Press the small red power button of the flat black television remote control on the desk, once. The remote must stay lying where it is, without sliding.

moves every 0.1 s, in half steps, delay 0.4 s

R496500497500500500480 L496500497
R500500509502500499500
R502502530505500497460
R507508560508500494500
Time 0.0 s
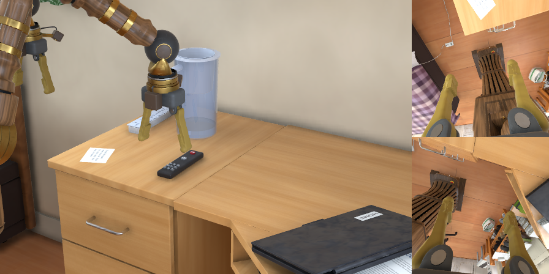C523 R478650596500600500584500445100e414553577 L390641666500600500584500445100e324554636

R510512583511500492469
R512516604513500491500
R515520619515500490470
R514522626517500489500
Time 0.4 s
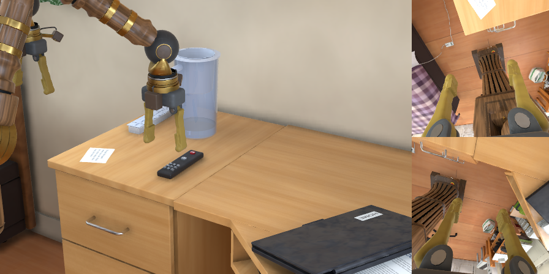C523 R478651601501600502584500445060e414554578 L390641666500600500584500445100e324554636

R516524629519500488470e528564571
R516524629520500487500e529568573
R514526630520500487500e529574573
R515530628519500488500e530580570
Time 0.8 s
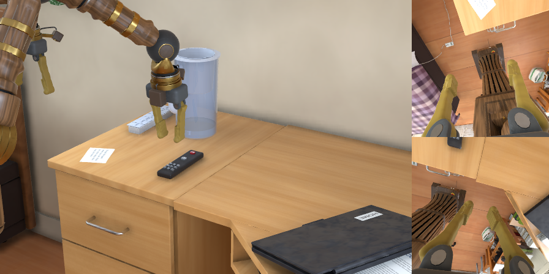C523 R481654621507599510584500445020e416559585 L390641666500600500584500445100e324554636

R513532629519500488500e532588569
R514536626519500488500e534596568
R513538624520500487500e533602566
R514544621520500487500e534612565
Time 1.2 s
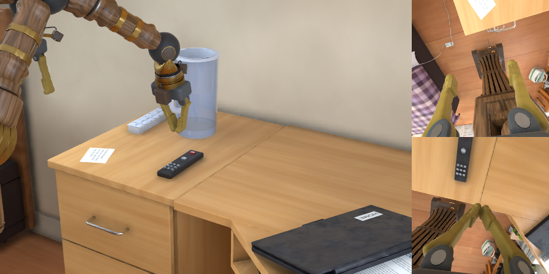C523 R484659644513597520584500445000e418567595 L390641666500600500584500445100e324554636

R514550617520500487500e535624563
R511558607519500488500
R510562592518500491500
R507560569516500492500
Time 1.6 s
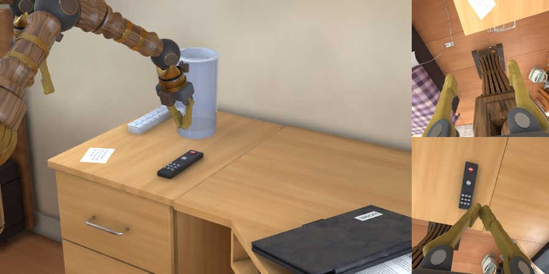C523 R488667669521593531583500445000e421579604 L390641666500600500584500445100e324554636

R504554543514500493500
R502538521
hold
hold
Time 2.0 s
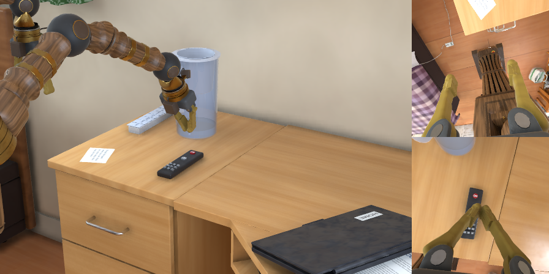C523 R490678685525589539584500445000e424595611 L390641666500600500584500445100e324554636

hold
hold
hold
hold
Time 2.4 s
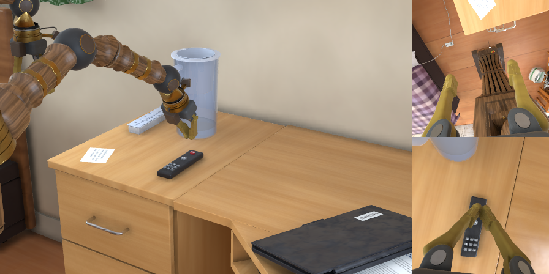C523 R490682688527587541584500445000e426600612 L390641666500600500584500445100e324554636

hold
R497496490
hold
hold
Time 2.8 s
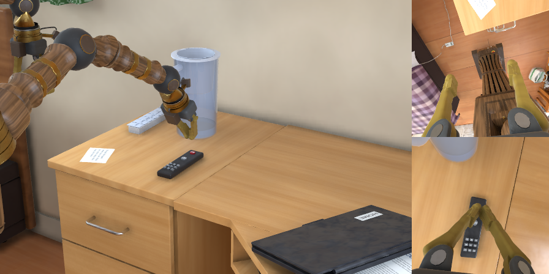C523 R490682688527587541584500445000e426599612 L390641666500600500584500445100e324554636

R496496493
hold
R498500496
R505516504
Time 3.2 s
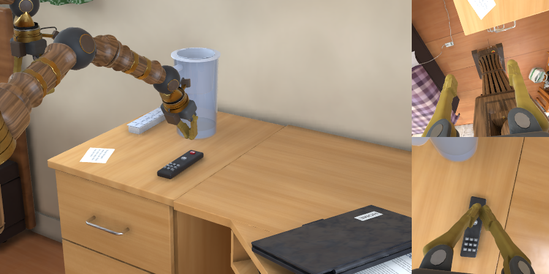C523 R490682687527587541584500445000e426599612 L390641666500600500584500445100e324554636

R508534511
R508548511
R504548507
R499536498
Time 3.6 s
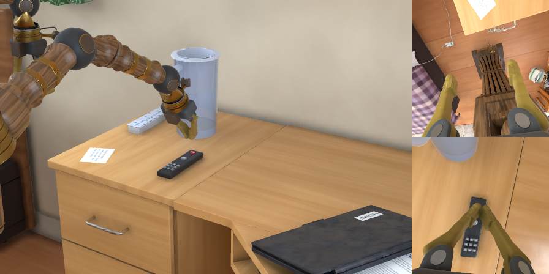C523 R491683689527587541584500445000e426601612 L390641666500600500584500445100e324554636

R497524495
R497514490
R494508489
R493506488
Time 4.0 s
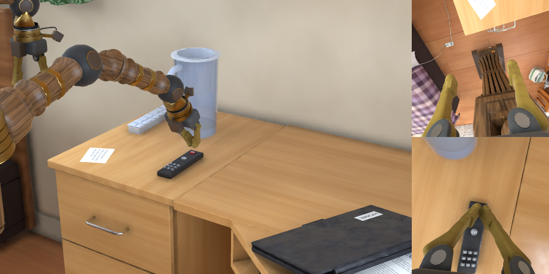C523 R492692691527587541584500445000e429611614 L390641666500600500584500445100e324554636

R494504489
hold
R496500488
hold
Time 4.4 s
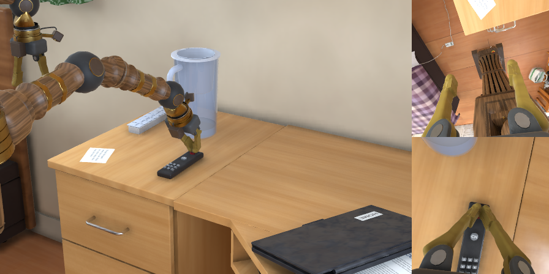C523 R492694692527587541584500445000e429613614 L390641666500600500584500445100e324554636

hold
R496486488
R495470487
R492442484
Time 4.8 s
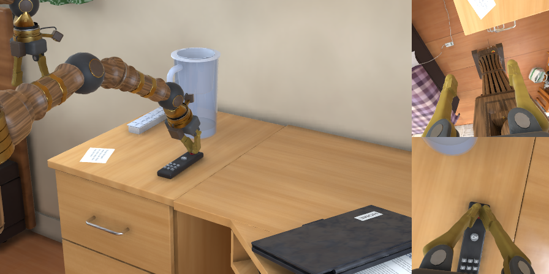C523 R492694692527587541584500445000e430614614 L390641666500600500584500445100e324554636

R485420476502500499540
R476404463502500499540
R467400445500500500540
R458404434500500500540
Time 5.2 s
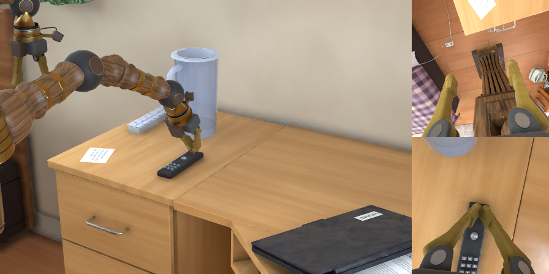C523 R492691691527587541584500445000e429610614 L390641666500600500584500445100e324554636

R456414428500500500540e464422478
R459434436500500500540
R468452447500500500528
R480474466
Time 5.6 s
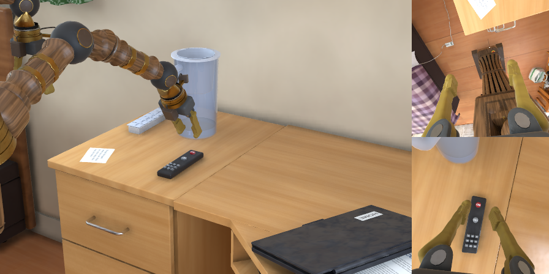C523 R487675684528586542584500445058e423590610 L390641666500600500584500445100e324554636

hold
hold
hold
hold
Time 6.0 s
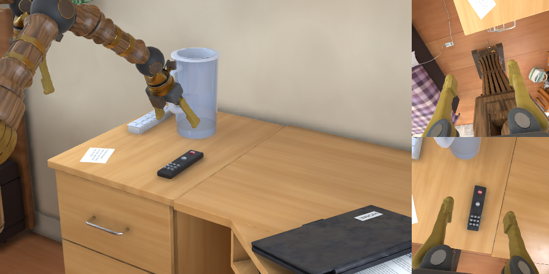C523 R481665675528586542584500445099e417576604 L390641666500600500584500445100e324554636

hold
hold
hold
hold
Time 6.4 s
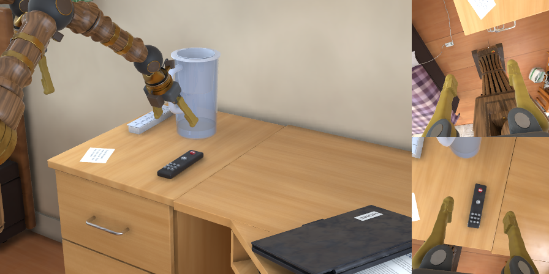C523 R481665675528586542584500445099e417576604 L390641666500600500584500445100e324554636

hold
hold
hold
hold
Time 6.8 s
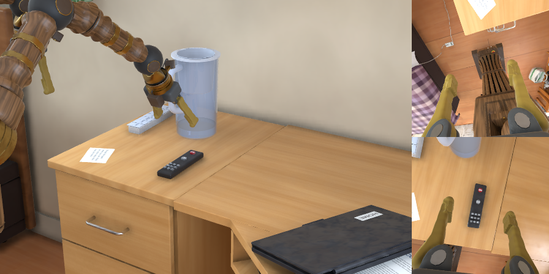C523 R481665675528586542584500445099e416576604 L390641666500600500584500445100e324554636

hold
hold
hold
hold
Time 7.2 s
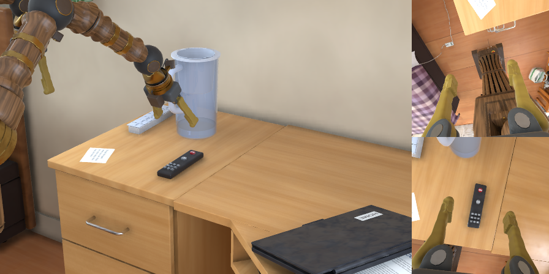C523 R481665675528586542584500445099e417576604 L390641666500600500584500445100e324554636

hold
hold
hold
hold
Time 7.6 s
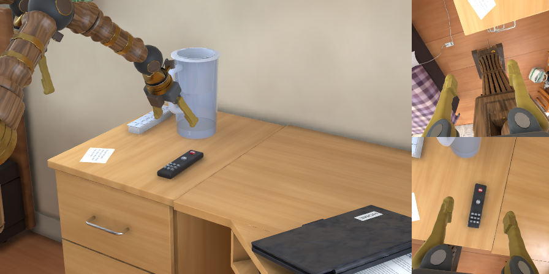C523 R481665675528586542584500445099e416576604 L390641666500600500584500445100e324554636

done
